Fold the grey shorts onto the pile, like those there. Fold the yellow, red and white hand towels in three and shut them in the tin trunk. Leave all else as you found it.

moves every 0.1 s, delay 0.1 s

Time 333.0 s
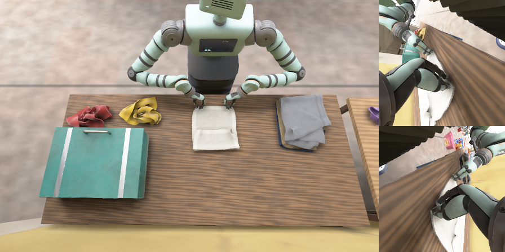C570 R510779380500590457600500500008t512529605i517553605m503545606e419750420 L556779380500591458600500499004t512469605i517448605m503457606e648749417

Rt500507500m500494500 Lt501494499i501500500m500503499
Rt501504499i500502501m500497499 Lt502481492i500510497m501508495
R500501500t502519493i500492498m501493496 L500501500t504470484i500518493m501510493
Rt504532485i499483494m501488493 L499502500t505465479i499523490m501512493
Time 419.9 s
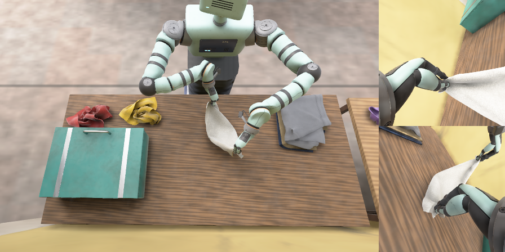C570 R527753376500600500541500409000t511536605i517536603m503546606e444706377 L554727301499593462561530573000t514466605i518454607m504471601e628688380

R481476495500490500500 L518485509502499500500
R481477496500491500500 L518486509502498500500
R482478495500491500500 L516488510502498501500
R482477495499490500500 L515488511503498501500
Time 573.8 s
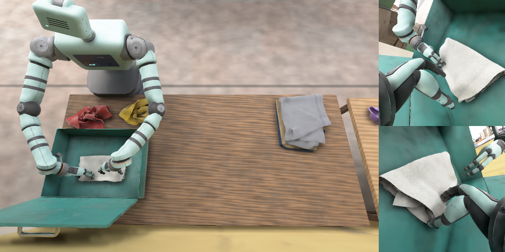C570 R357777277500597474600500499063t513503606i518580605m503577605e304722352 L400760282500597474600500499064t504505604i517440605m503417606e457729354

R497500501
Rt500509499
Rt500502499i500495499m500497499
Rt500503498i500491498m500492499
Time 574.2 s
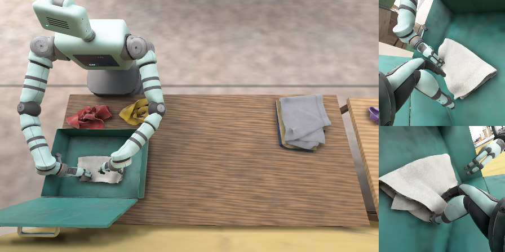C570 R356777277500597474600500499043t513516605i517571606m503572605e304722352 L400760282500597474600500499064t504505604i517440605m503417606e457729354

Rt500500499i500493499m500494500
Rm500494500
Ri501496500
Ri501497500
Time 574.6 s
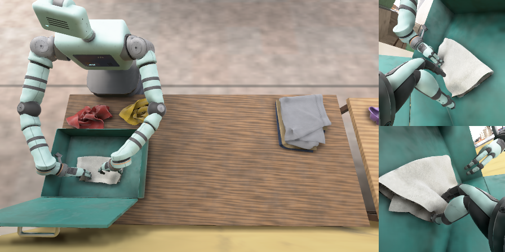C570 R356777277500597474600500499037t513516604i517566605m504565605e304722352 L400760282500597474600500499064t504505604i517440605m503417606e457729354

Rm500498500
R500496502500500500500t500499500
R500493502
R500489503
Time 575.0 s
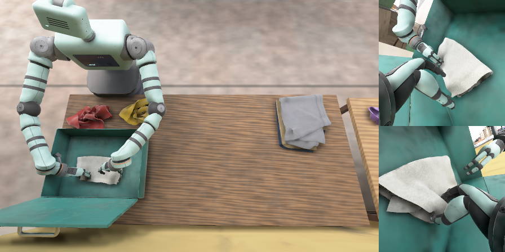C570 R356776277500597474600500499036t513515604i518565605m504563605e304722352 L400760282500597474600500499064t504505604i517440605m503417606e457729354

R499484504
R500482505
R501482505500499500500t500495500i500506500m500507500
R501483506t500489500i500511500m500512500
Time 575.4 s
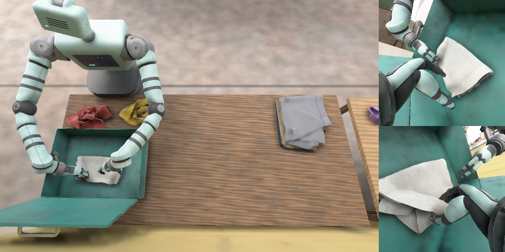C570 R356769278500597474600500499037t513514604i518564605m504564605e301718352 L400760282500597474600500499064t504505604i517440605m503417606e457729354

R501483507t500486500i500515500m500516500
R501484507t500489500
R501485507m500506500
R501487507
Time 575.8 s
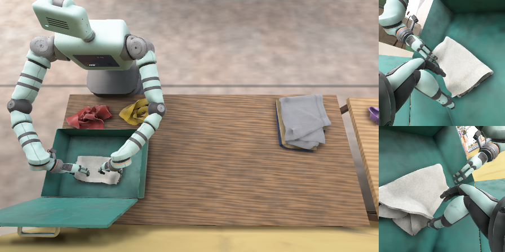C570 R357763281500597474600500500065t513501604i518579605m503579605e297715353 L400760282500597474600500499064t504505604i517440605m503417606e457729354

R502490507
R501493505
hold
hold
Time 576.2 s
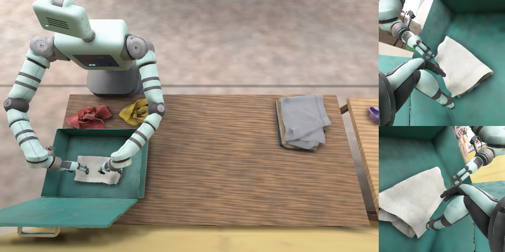C570 R357760282500597474600500500067t513500604i518579605m503579605e295714353 L400760282500597474600500499064t504505604i517440605m503417606e457729354

hold
R501488505t500506500i500494500m500494500 L500488505t509495501i500496500m500505500
R501477509499500500500t500512500i500488500m500489500 L500477509t509490501m500511500
R501469513t500513500i500487500m500488500e490482502 L500470513499500500500t507489501m500511500
R502466517499500500500t500503500i500498500m500499500 L500466517498501500500t502490500m500512500
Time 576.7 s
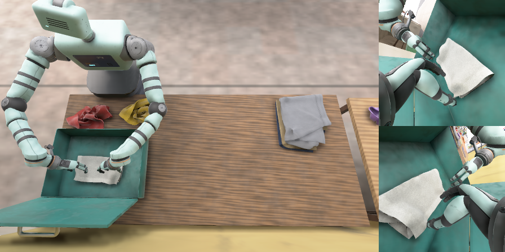C570 R357756284500596473600500500057t513504604i518574605m504574605e293711354 L400756283500597474600500500059t510501605i517437605m503422606e459727354

R501466520498500500500t501514498i499492499m500496499 L501466520t501491500m500507500
R501470522t500503500i500497500m500496500 L501470521499500500500t500491500m500505500
R500475523t500503500i500496500m500495500 L501475523t500499500i500502500
R499478524t500502500i500498500m500499500 L502478525t501489498i500509498m500506498
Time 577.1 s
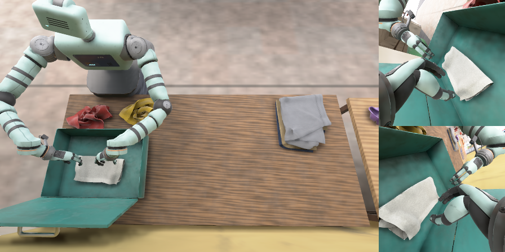C570 R358741293500596471600500500037t513516604i518564605m504566605e284701357 L400741293500596471600500499041t513488605i517436605m504433606e467722355

R499479527501500500500t501515497i500490498m500497499 L503480527t500497500i501500500m500503500
R499481530t500503500i500498500m500499500 L504481530501500500500t500490498i500504499m500504499
R498483533502500500500t499496501i500503501 L506482533502500500500t499502500i500495501m500499501
R497484535i500506501 L507484534
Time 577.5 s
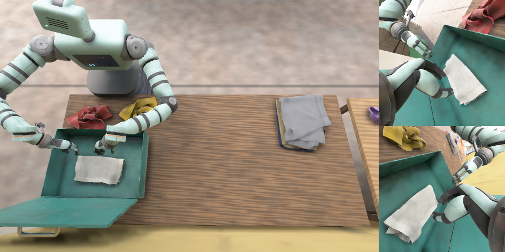C570 R357733305499596472600500499026t514523603i518559604m504564605e277696362 L401733305500596472600500499030t513482604i518440605m504437605e476719359

R497487535e485487513 L507487534502501500500
R496490533502500500500 L507490533
R497493528 L507493528502500501500
R498496521 L505496521
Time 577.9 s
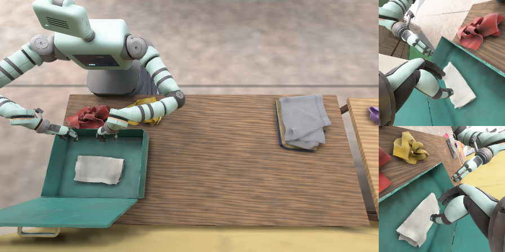C570 R356728320499596473600500499036t512515605i518564605m504564605e271690368 L405728319500596473600500499036t512485604i518436605m504436606e484716364

R499498511 L503498511501500500500
L501499504
hold
hold
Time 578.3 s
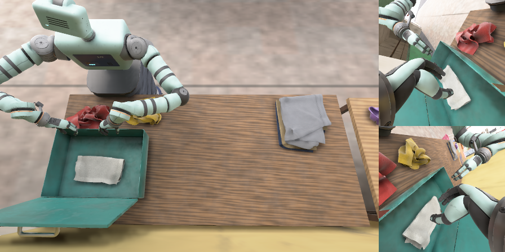C570 R356728323499597474600500499036t512515605i518564605m504564605e270690369 L406727323500597474600500499037t512485604i518436605m504436606e486716365

hold
B495505500
B485514500
R502497504 B476523500
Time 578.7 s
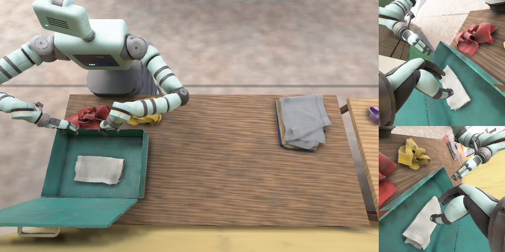C570 R356728324500597474600500499036t512515605i518564605m504564605e271690370 L406728323500597475600500499037t512485604i518436605m504436606e486716366

B468531500
B461537500
R502498502500500500500 B457540500
B457541500
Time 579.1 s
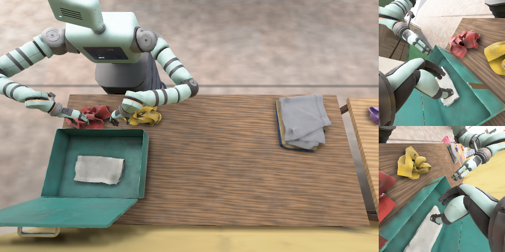C570 R372727340499597474600500499036t512515605i518564605m504564605e288690388 L422727340500597474600500499037t512485604i518436605m504436606e504715384

B459540500
B463536500
B469529500
B478521500
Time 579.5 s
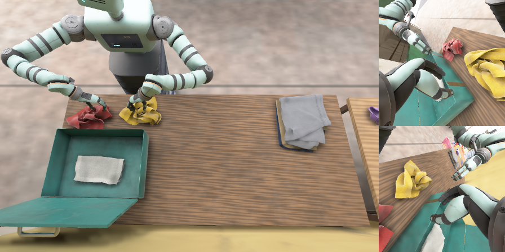C570 R389727358499597474600500499036t512515605i518564605m504564605e304690404 L439727357499597474600500499037t512485604i518436605m504436606e519716400

B488512500
hold
hold
hold
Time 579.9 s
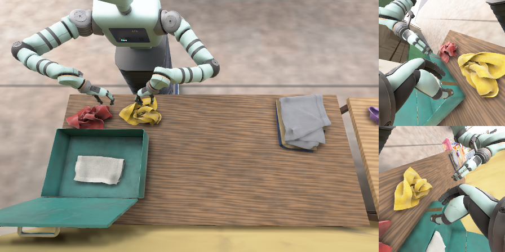C570 R393728362500597474600500499036t512515605i518564605m504564605e307690407 L443728361499597474600500499037t512485604i518436605m504436606e522716403

hold
hold
hold
hold
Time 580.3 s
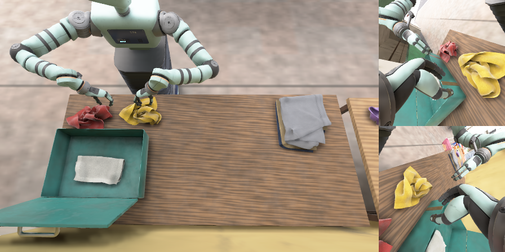C570 R393727362500597474600500499036t512515605i518564605m504564605e307690407 L443727362500597474600500499037t512485604i518436605m504436606e523715403

hold
hold
hold
R503502502501499500500t500495500i500504500m500504500 L497503510501499500500
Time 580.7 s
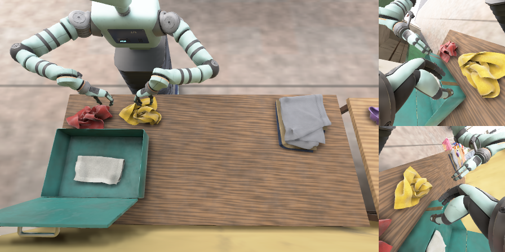C570 R393728362500597474600500499036t512515605i518564605m504564605e307690407 L443728361500597475600500499037t512485604i518436605m504436606e523716403

R506506502502497501500t500491500i500508500m500508500 L494508518503498500500
R508511501502495501500 L492514524504497501500
R509515501503495501500 L491518527505496501500
R509518501503495501500 L491520527506496501500
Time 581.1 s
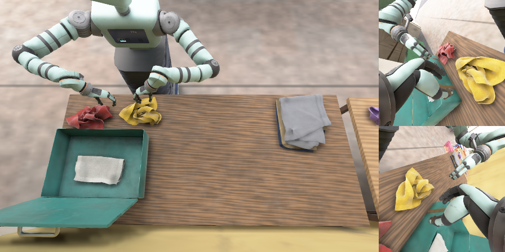C570 R395732362500597477600501504051t512508605i518571605m504571605e310693404 L440733369500598479600501503037t512485604i518436605m504436606e524718405

R509519501503494501500 L491521525506496501500
R508520501503494501500 L491522524506496501500
R507522501503495501500 L492524522506496500500
R506523501503495501500 L494524519506496500500e498519506
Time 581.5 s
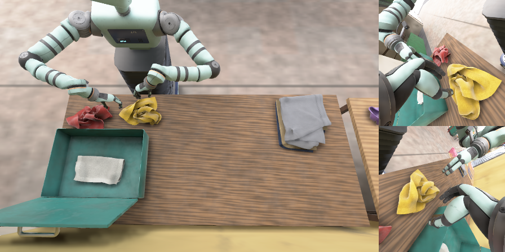C570 R399741362500598482599502513053t512506605i518572605m504572605e314699400 L436743380500599488600501509037t512485604i518436605m504436606e525724407

R505523501503495501500 L495525518505496501500
R504525501503495501500 L495527516504496501500
R504527501503495500500 L496527514504497500500
R503527501502496500500 L497527512504498500500
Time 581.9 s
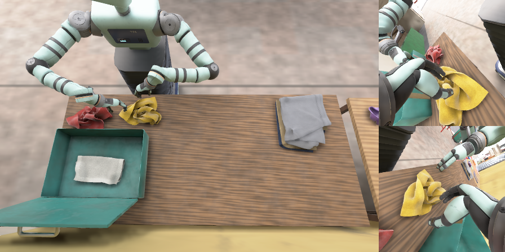C570 R401753362500599487598503521053t512506605i518572605m504572605e318707398 L434755387500600495599501516037t512485604i518436605m504436606e524732411

R502526501502496501500 L497526510503498500500
R501521501502497501500 L498521507502499500500
R501515501501498500500 L499515505501499500500
R500508501 L500508503
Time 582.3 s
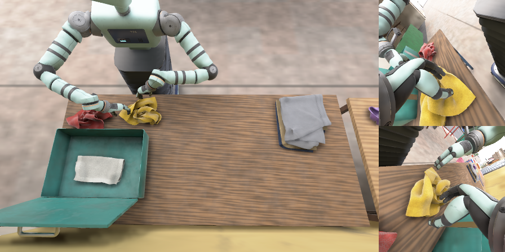C570 R402764362500600491596503526053t512506605i518572605m504572605e320713397 L433766391500600499598500518037t512485604i518436605m504436606e524739415

hold
R500498501500500500500
R500498501
R500499501t500497500i500503500m500503500 L500499501
R500501502501503500500t500496500i500504500m500504500 L500502501500499500500
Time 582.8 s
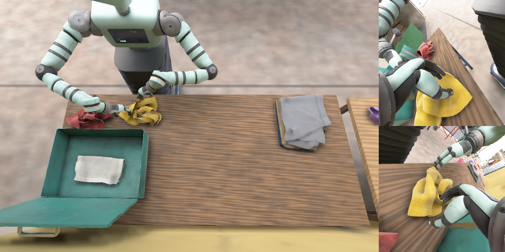C570 R402765362500600491596502527053t512506605i518572605m504572605e320714397 L433768391500600499598500518037t512485604i518436605m504436606e524739415

R501503504501505500500i500504500 L501505502501498500500
R501506505501507500500 L502508503501497500500e500510507
R501508505502509499500 L502510502500497500500
R501509503502509499500e499503501 L501510502500497500500
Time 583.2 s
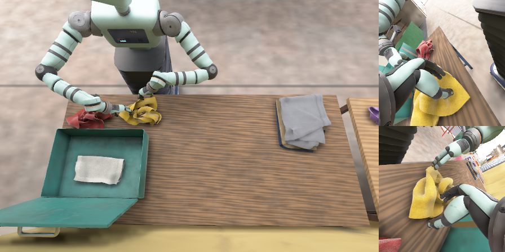C570 R403768363500600493598502518061t512503605i518576605m503576605e319715398 L434771392500600501598500522037t512485604i518436605m504436606e524743418

R501509502501507499500 L500508502500497500500
R500510502501504500500 L500508501
R500510501 L500507501
R500510501 L500506501
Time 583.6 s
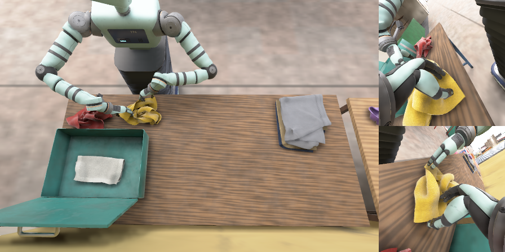C570 R403773364500600495600501510061t512503605i518576605m503576605e319717399 L434775392500600501597500525037t512485604i518436605m504436606e524745420

R500509501 L500505501
R500507501 L500503501
R500504501 L500501501
R500502501 L500500501
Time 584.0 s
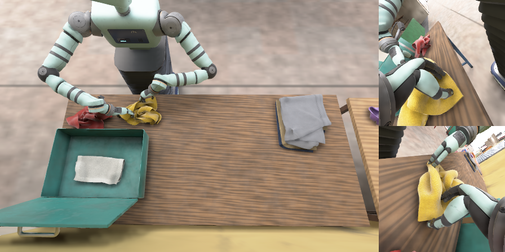C570 R403777364500600496600501510061t512503605i518576605m503576605e320719399 L434778392500600501597500525037t512485604i518436605m504436606e524747421

hold
hold
hold
R500498502t500504499i500494500m500495500
hold
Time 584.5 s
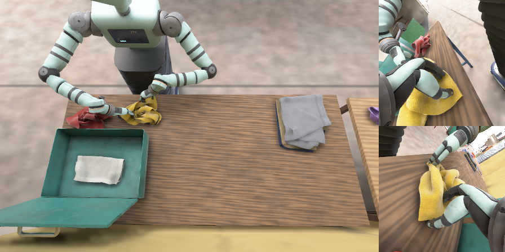C570 R403777364500600495600501510059t512503605i518575605m503575605e320719399 L434778392500600501597500525037t512485604i518436605m504436606e524747422

Rt500504500m500495500
Rt500506500i500495500m500495500
Rt500506500i500495500m500495500
Ri500495500m500495500
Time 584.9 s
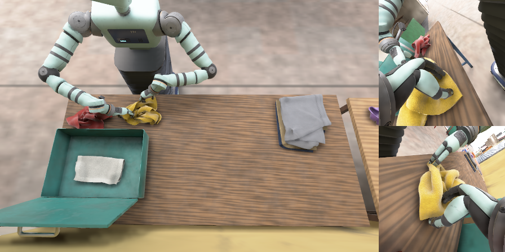C570 R403777364500600495600501510048t512508604i518569605m503569605e320719399 L434778392500600501597500525037t512485604i518436605m504436606e524747422

Rt500504500i500495500m500495500
Rt500504500i500495500m500496500
Rt500504500i500495500m500496500
Rt500504500i500495500m500496500
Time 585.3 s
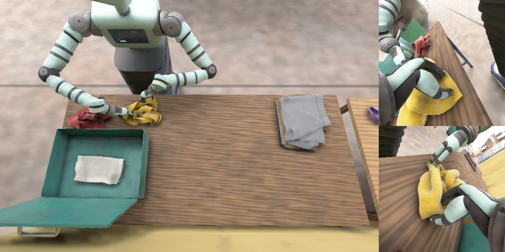C570 R403777364500600495600501510036t513514604i518562605m504563605e320719399 L434778392500600501597500525037t512485604i518436605m504436606e524747421

Rt500504500i500495500m500496500
Rt500504500i500495500m500496500
Rt500504500i500495500m500496500
Rt500504500i500495500m500496500
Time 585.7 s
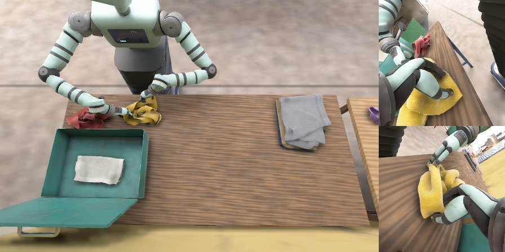C570 R403777364500600495600501510028t513518604i518557605m504559605e320719399 L434778392500600501597500525037t512485604i518436605m504436606e524747421

Rt500504500i500495500m500496500
Rt500504500i500495500m500496500
Rt500504500i500495500m500496500
Rt500504500i500495500m500496500
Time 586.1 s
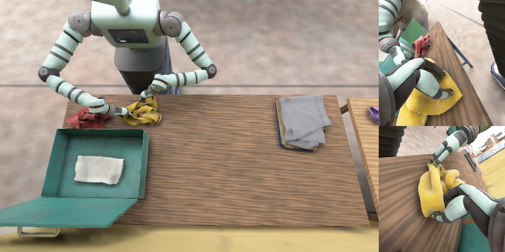C570 R403777364500600495600501510018t513522604i518551605m504554605e320719399 L434778392500600501597500525037t512485604i518436605m504436606e524747421

Rt500504500i500494500m500496500
Rt500504500i500494500m500496500
Rt500505500i500494500m500496500
Rt500505500i500493499m500495500
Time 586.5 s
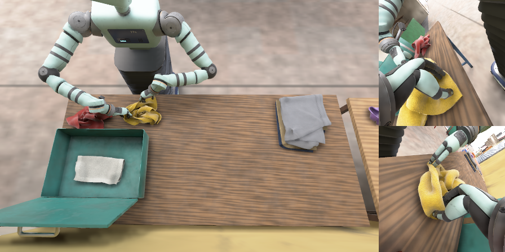C570 R403777364500600495600501510009t513526605i518546606m504549605e320719399 L434778392500600501597500525037t512485604i518436605m504436606e524747421

Rt500505500i500493498m500495500
Rt500506500i500493498m500495500
Rt500504499i500497499m500495500
Rt500503499m500495500
